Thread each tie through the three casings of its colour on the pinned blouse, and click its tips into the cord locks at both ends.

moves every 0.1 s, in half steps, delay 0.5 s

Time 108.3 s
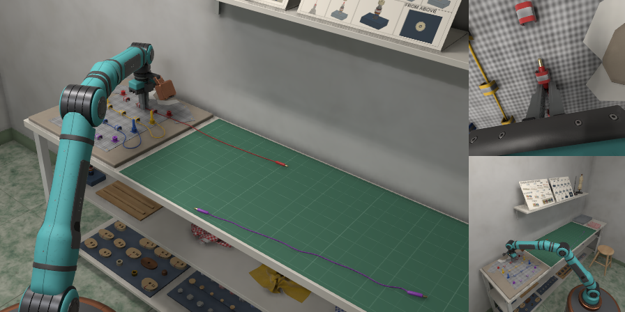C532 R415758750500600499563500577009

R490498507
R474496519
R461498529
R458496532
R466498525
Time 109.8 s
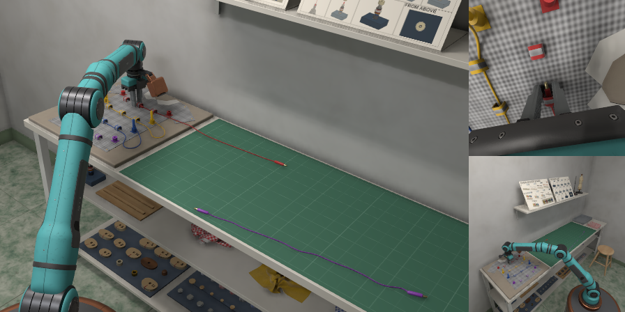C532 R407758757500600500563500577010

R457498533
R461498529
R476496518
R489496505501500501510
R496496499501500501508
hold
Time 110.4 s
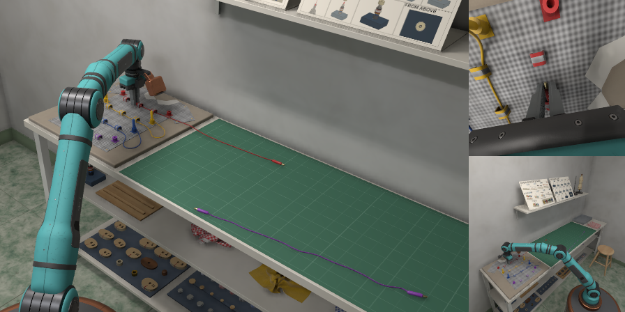C532 R404758760500600500564500577009

hold
R503496494
R519496482
R536496468
R545496463
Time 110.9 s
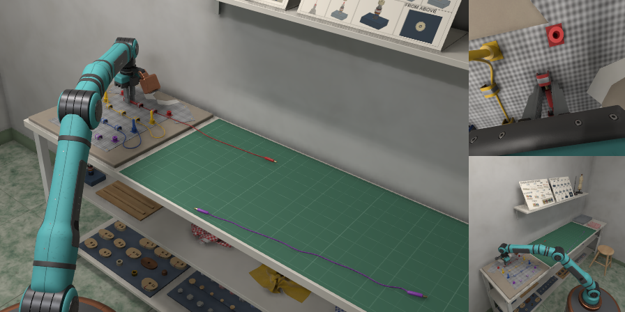C532 R399758764500600500563500577017

R539496465
R523496478
hold
hold
R500496497500500500483
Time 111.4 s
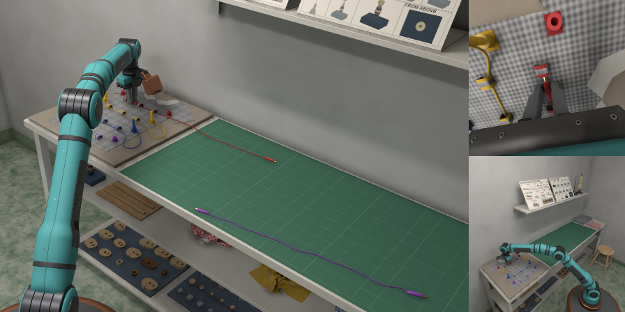C532 R402758761500600500563500577017

R500496497
hold
hold
R497496500
R487496510
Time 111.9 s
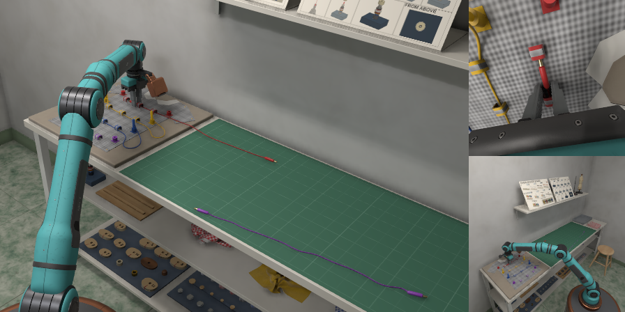C532 R406759757500600500563500577016

R474496519
R464496526
R463498528
R470496521
R480496514500500500500
hold
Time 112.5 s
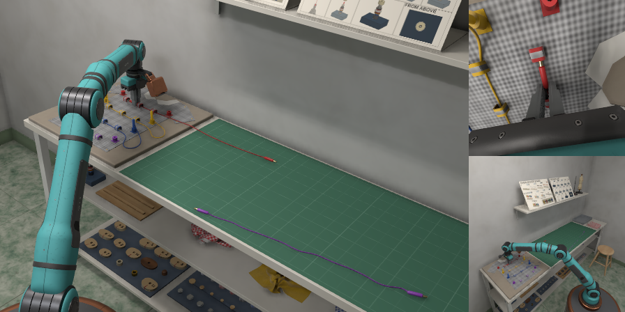C532 R405758758500600500563500577009

R496496501500500500521
hold
hold
hold
R496496499
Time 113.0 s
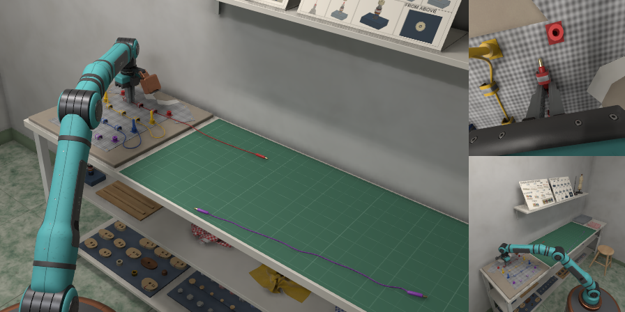C532 R399758764500600500563500577009

R483496511
R467496523
R458498532
R460498530
R474496519
hold
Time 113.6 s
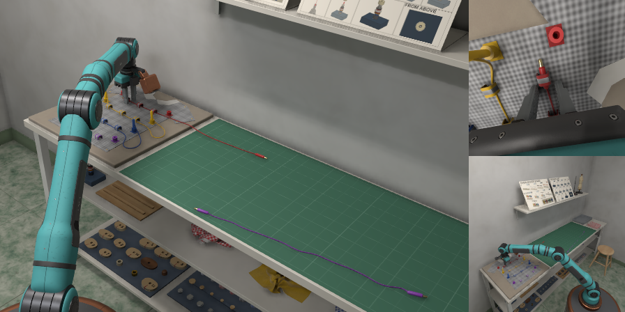C532 R398758764500600500563500577030

hold
hold
hold
hold
R500496497500500500470
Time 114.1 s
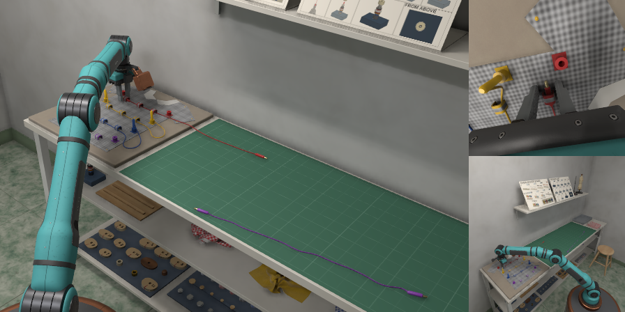C532 R391758770500600500563500577030

hold
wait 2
R490496504
R476496518
R463498528
R461498529
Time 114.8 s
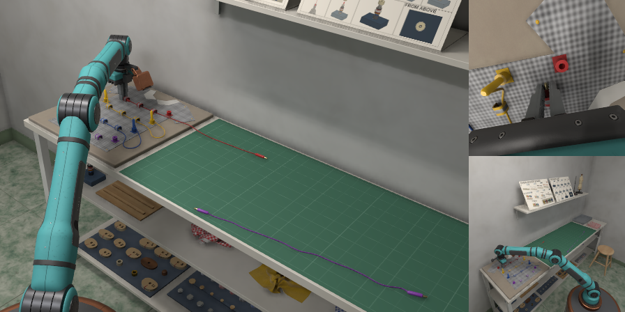C532 R391758770500600500563500577009

R470498521
hold
R496496501501500501510
R499496499500500500508
hold
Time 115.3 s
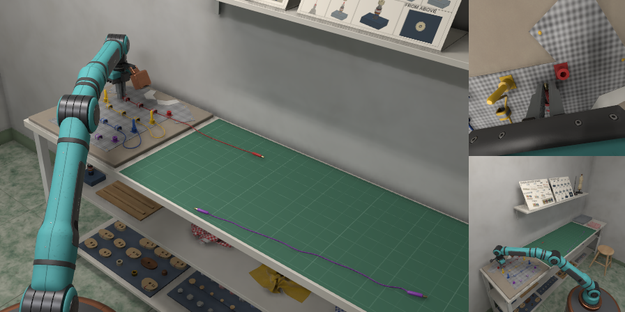C532 R387758773500600500563500577009

hold
R504496493507500507500
R510492487517500517500
R519490482525500529500
R520488481530500535500
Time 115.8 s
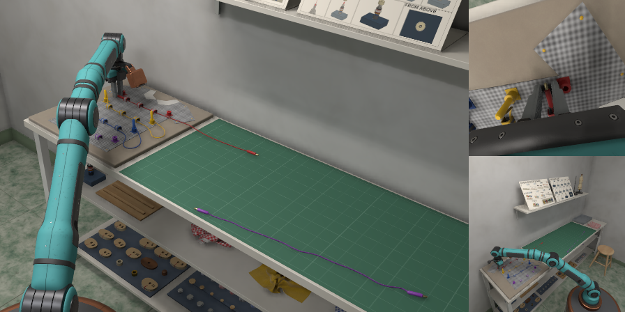C532 R384758776500600500563500577017

R520490483530500537500
R516490485529500536500
R510494490525500529500
R504500493
R500502497
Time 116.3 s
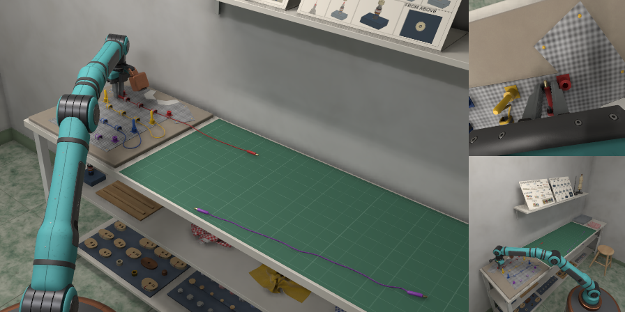C532 R385758775491599507563500577017

R500502497
hold
R501498496500500500483
hold
hold
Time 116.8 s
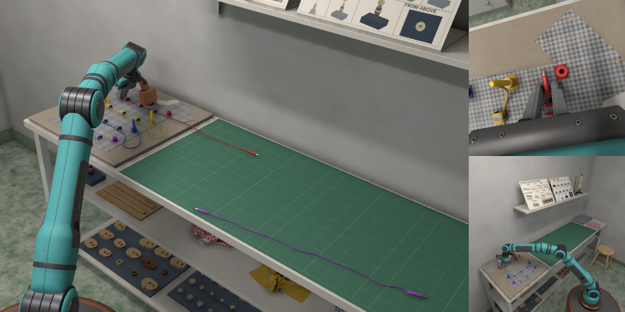C532 R388757772468591526563500578017

hold
hold
hold
R503482500492500491500
R504466501482500478500
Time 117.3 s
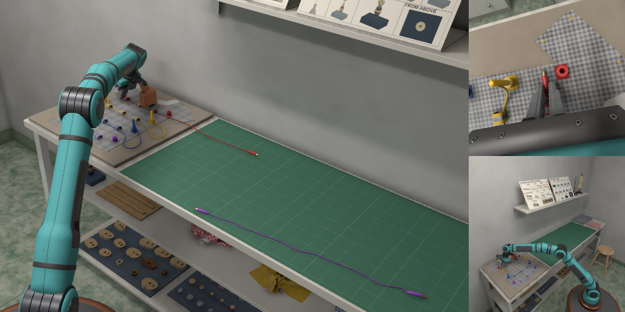C532 R388758772467591527563500578009

R499452499472494463500
R493450493466486453500
R489456488461476446500
R489466488461470443500
R492474497464466440500
R494476503467466440500
R496480510470466437500
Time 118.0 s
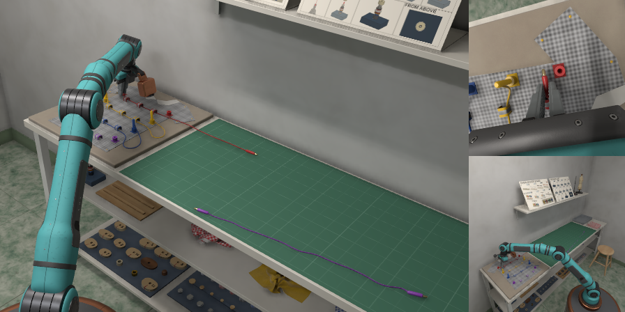C532 R388753772481597515562500579009

R497482511474466436500
R496482513477466433500
R497482514481466432500
R501484518486466430500
R505488526490464432500
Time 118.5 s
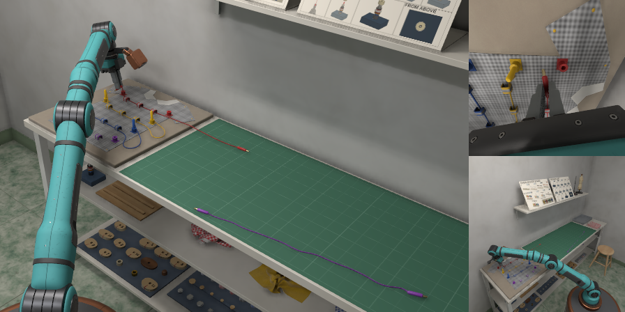C532 R387746772525596489541500591009

R508490528493466438500
R511492528497472448500
R508502520499480465500
R507512510500490480500
R503512503
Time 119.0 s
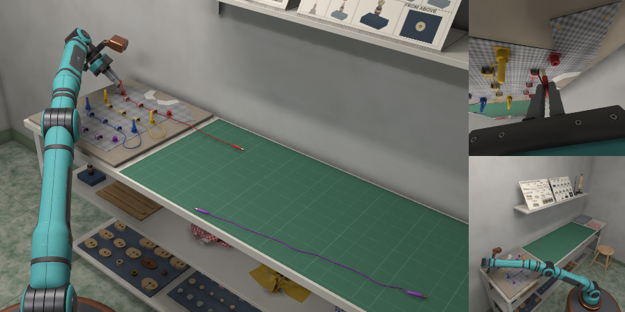C532 R387743776572568489516500599009

hold
hold
R499496496
hold
hold
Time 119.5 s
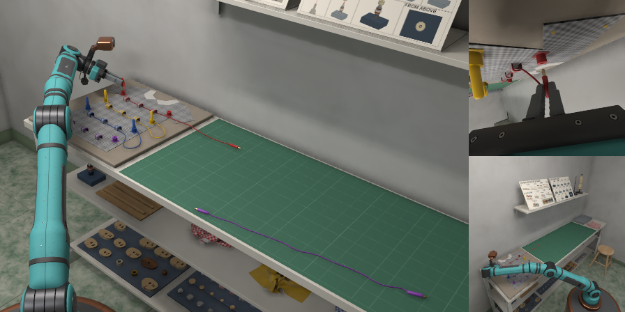C532 R389744782591542501499500600009

R500502497
R500506497
R500512497
R499516496
R499518496
R499520496
R500522497
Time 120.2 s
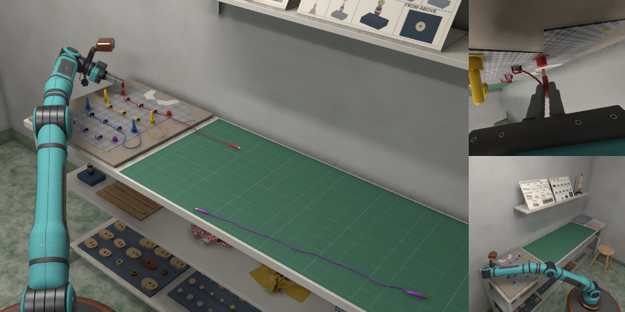C532 R389746782591542501499500600009

R500526497
R500524497
hold
hold
R500506497
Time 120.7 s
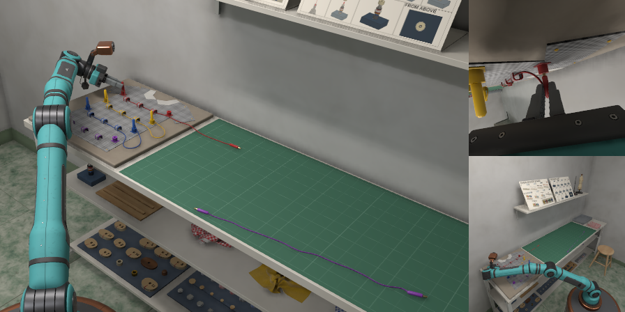C532 R389749782591541502499499600009

R500496497
R500494497
hold
hold
R500496497501500501515
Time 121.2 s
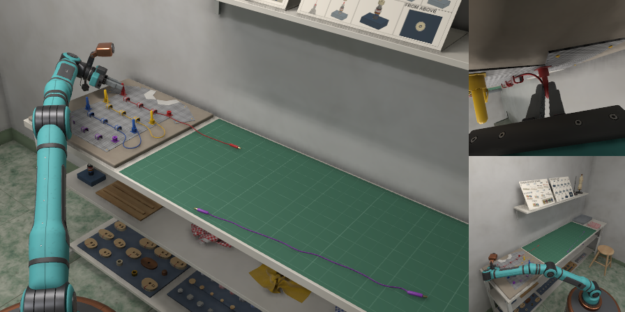C532 R389750782592540502499499600009

R497492497
R490474496500500508500
R485452495500498517506
R493436493499496537500
R510438487499492551500
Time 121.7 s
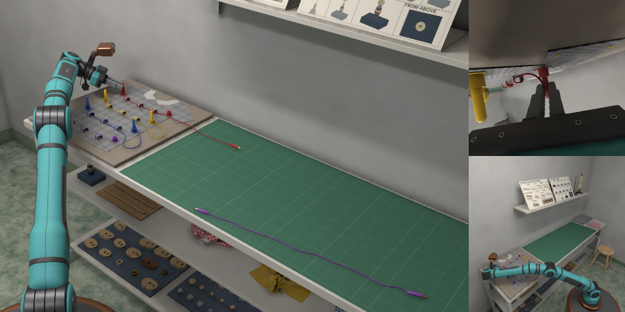C532 R389750782591542501499500600010

R527454474498480549500
R535472461496468537500
R533486451497460525500
R542492443497452523500
R548496434495444524500
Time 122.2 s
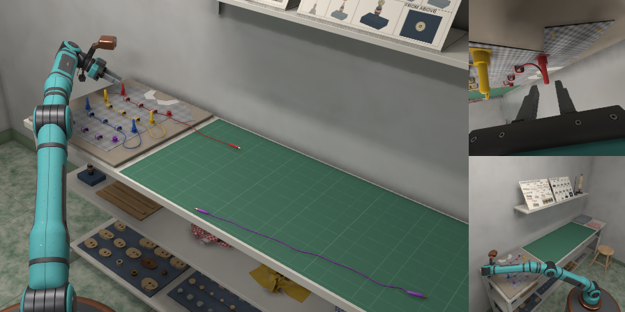C532 R387743781584555502498501600030

R558494422491436525500
R564494416487430527500
R572494414484426527500
R577494415481424527500
R582494415477422522500
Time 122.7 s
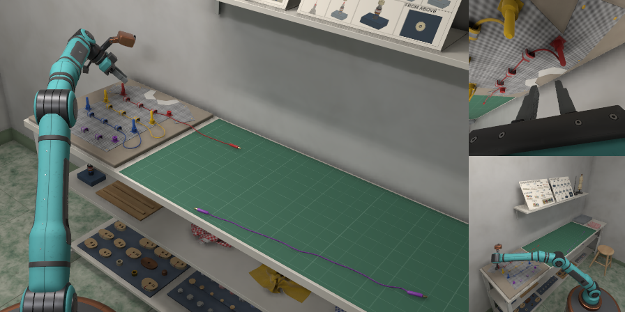C532 R395738773564575519470501595030

R586494420474422519500
R589494422471420516500
R592494422469420514500
R595494423466418508500
R596494421465418504500
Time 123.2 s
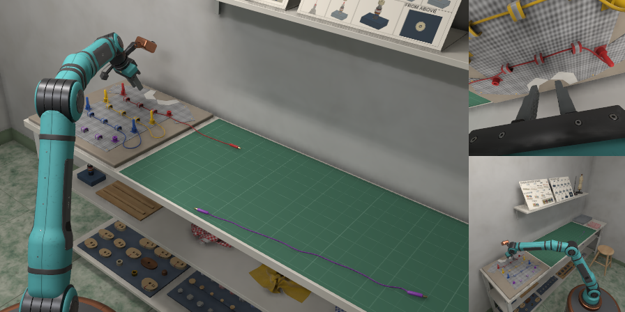C532 R411738754531588535424501565030

R599494421465418498500
R600496420465418495500
R605500418466418491500
R609506417468418487500
R615508414472420483500
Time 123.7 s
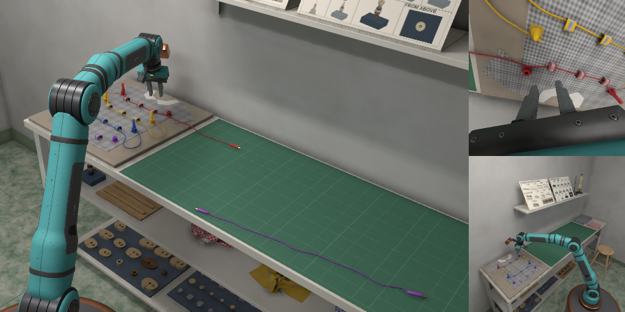C532 R432738737502597522400501507030

R619510413474424478500
R622512413476434476500
R626512417478450474500
R629514420479466473500
R630514425481482471500
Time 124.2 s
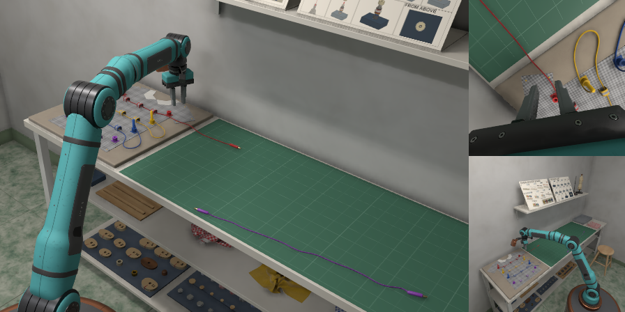C532 R456738719502600498416500446030

R626522429482492473500
R616536433486498477500
R596550441490500484500
R567554455495500489500
R540546470
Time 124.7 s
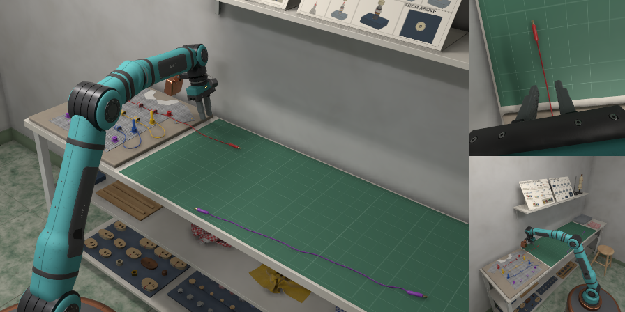C532 R484742701523596486446500416030

R519526485
hold
R501498499
hold
R500498497
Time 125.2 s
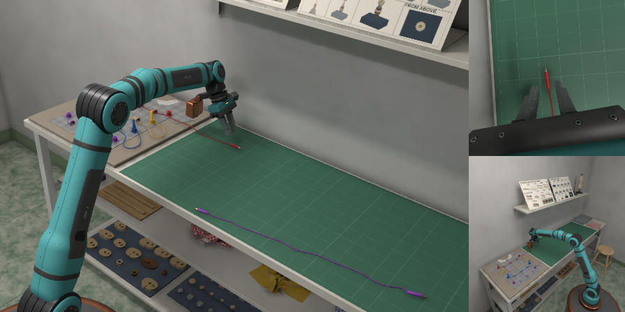C532 R505752688535591478448500415030

R499504499500502500500
R499518499500504500500
R499532501500506500500
R497538500500506500500
R496532501500506500500
R497524500
